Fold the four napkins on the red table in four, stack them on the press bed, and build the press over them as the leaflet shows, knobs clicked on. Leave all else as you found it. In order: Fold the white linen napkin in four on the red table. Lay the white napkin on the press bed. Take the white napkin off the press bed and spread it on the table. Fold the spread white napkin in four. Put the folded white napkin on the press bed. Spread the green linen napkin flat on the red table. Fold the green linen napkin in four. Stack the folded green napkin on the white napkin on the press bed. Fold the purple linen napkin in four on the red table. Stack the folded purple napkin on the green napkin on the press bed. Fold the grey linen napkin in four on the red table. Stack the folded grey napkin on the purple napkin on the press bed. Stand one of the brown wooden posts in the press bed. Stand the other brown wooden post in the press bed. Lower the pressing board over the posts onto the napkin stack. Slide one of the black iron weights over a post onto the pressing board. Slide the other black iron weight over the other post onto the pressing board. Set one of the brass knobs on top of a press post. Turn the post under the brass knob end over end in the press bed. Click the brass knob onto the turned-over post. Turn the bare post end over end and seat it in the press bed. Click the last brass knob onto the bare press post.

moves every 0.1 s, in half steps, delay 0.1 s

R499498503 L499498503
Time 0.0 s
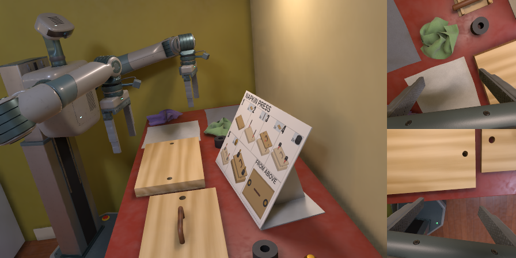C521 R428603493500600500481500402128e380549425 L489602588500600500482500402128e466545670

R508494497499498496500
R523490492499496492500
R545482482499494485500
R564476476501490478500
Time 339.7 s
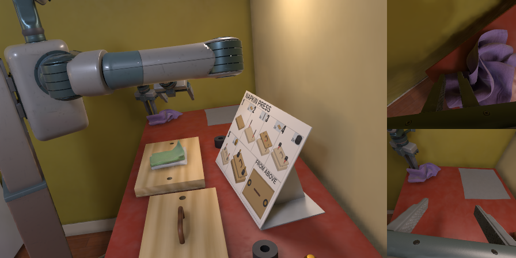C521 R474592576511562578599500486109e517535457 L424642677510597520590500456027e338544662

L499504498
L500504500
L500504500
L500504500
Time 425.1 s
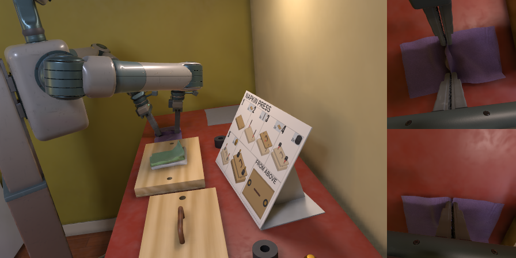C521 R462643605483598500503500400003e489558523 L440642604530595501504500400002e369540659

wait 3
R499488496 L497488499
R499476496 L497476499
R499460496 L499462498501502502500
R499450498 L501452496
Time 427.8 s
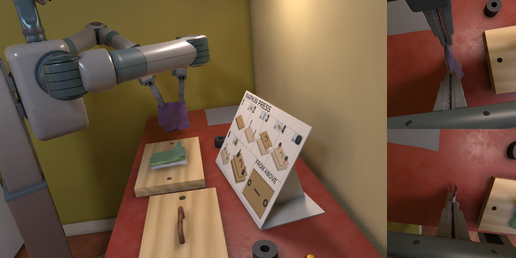C521 R473604601483599499503499400003e497535517 L451604600529596501503500400002e374513656

hold
hold
hold
L499498498
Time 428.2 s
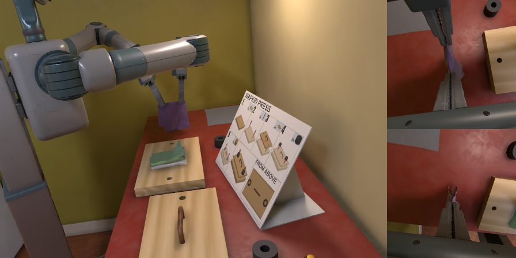C521 R473604601483599499503499400003e497535517 L451604600529596501503500400002e375513656

hold
hold
hold
hold
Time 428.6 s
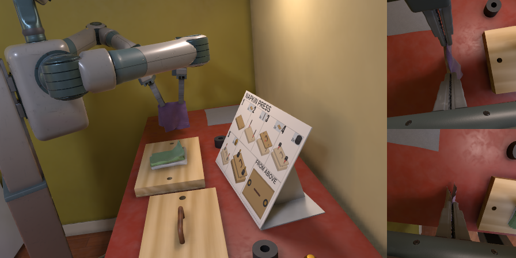C521 R473604601483599499503499400003e497535517 L451604600529596501503500400002e374513656

hold
hold
hold
hold
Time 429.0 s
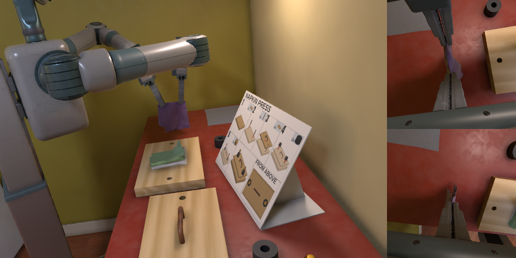C521 R473604601483599499503499400003e497535517 L451604600529596501503500400002e374513656

hold
hold
hold
R499486490 L498486488
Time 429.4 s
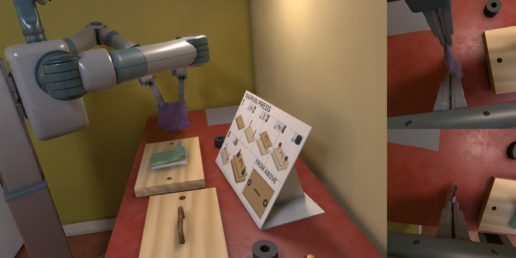C521 R473604601483599499503499400003e497535517 L451604600529596501503500400002e374513656

R499474479 L497472480
R498456465 L498456465
R498448452503498501500 L496448453
R496448444 L496448444
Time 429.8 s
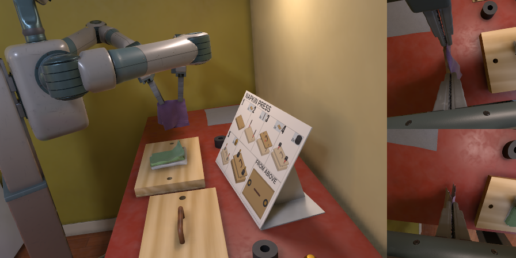C521 R473599597483599499503500400003e500532513 L451599596529596501503500400002e376510655

R496454440 L496454438e536462477
R496462438 L497462436e542464475
R496468434 L496470434
R497474429 L495474430
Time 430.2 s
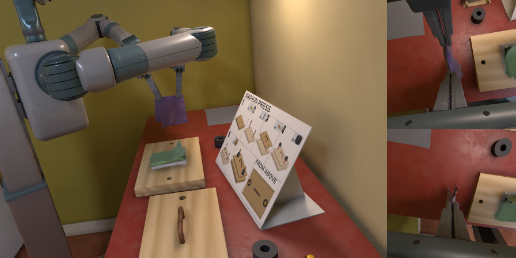C521 R472592587483599500504501400003e505528504 L450592586529596501503500400002e383503651

R497478425 L496478427
R498482427 L497482425
R497486429 L497488429498500501500
R497492442 L496492440
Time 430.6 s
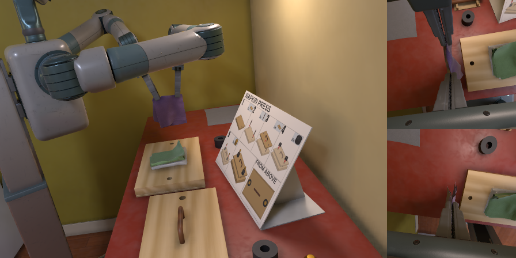C521 R472589575483599500504501400003e509527494 L450589574529596501503500400002e393500645

R497496454 L497496454
R498498471 L497498472
L497498486
R498498494
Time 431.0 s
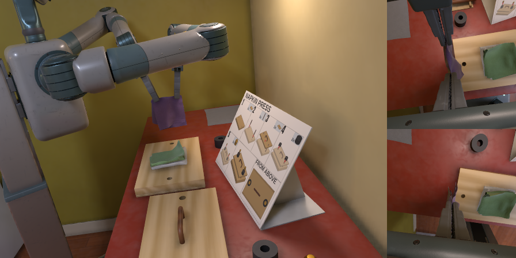C521 R472589569483598500504501400003e511527489 L450589569529596501503500400002e397499642

hold
hold
hold
hold
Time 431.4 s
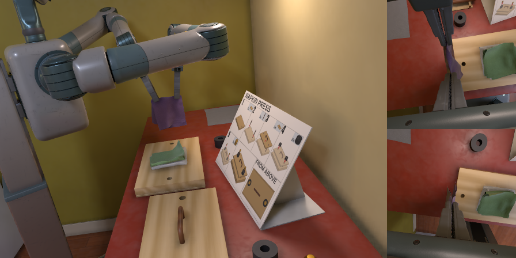C521 R472589569483598500504500400003e511527489 L450589569529596500503499400002e397499642

hold
hold
B495495500
B486485500
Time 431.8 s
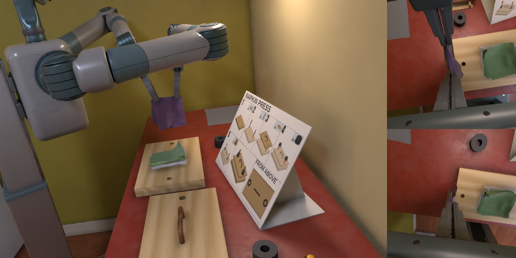C521 R472589569483598500504500400003e511526488 L450589568529596500503499400002e397499641

L497498492502498499500 B475474500
L497494484 B466466499
B461461499
B462461499
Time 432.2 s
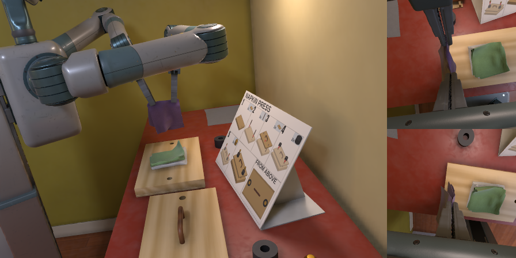C521 R468589549483598500504501400003e507526469 L446588549529596501504500400002e395498622

B468467500
B477477500
B489489500
hold
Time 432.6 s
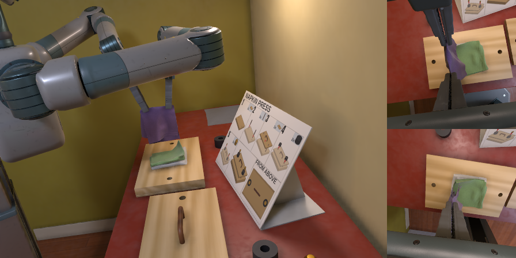C521 R465589534483598500504501400003e504527455 L443588533529596502504501400002e391499608

hold
hold
hold
hold
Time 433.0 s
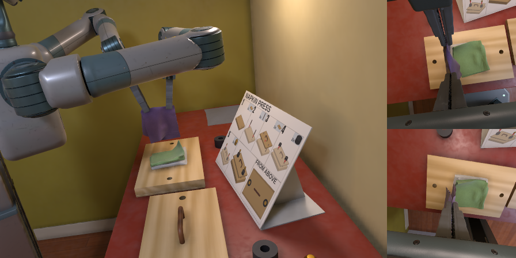C521 R466589537483598499504500400003e504527456 L444589536529596501504500400002e391499608

hold
hold
hold
hold
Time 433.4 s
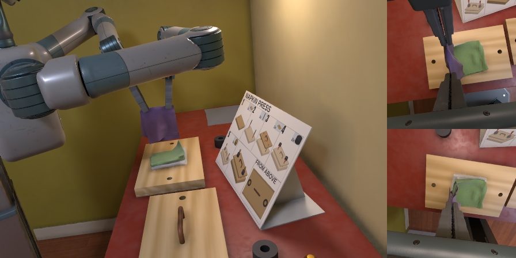C521 R466589536483598500504501400003e504527456 L444589535529596501504500400002e392499608

hold
hold
hold
hold
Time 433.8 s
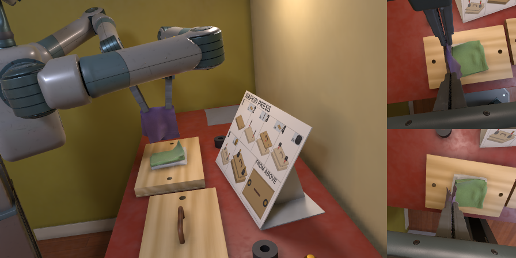C521 R465589536483598500504500400003e504527456 L443589535529596501504500400002e392499608

hold
hold
hold
hold
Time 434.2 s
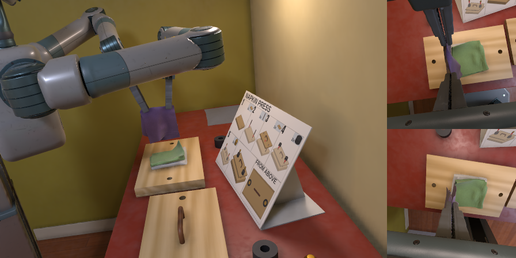C521 R466589536483598500504500400003e504527456 L444589535529596501504500400002e392499608

R499498496 L499498496
R499498485 L499498485
R502498470 L502498470
R505498452 L504498450
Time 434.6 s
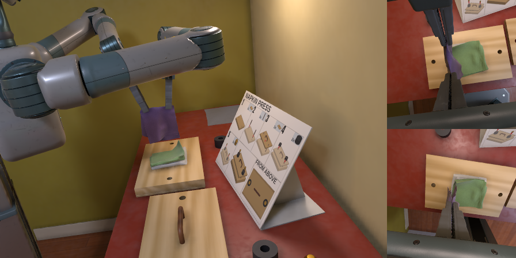C521 R466589534483599500504500400003e505527454 L444589533529596501504500400002e393499607

R508498436 L508498436
R509498427 L507498428
R508498425 L508498425
R506498426 L506500426
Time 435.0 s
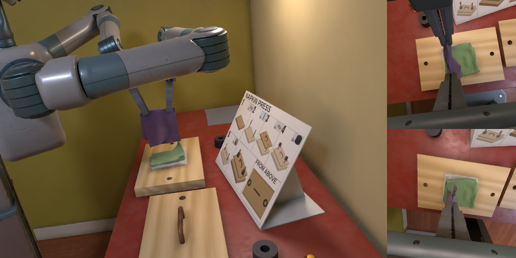C521 R467589523483599500504501400003e508527444 L445589523529596501504500400002e403497599

R505498428 L504500427
R503498429 L502498427e555492439
R502498427 L501498428
R502502425 L500502426
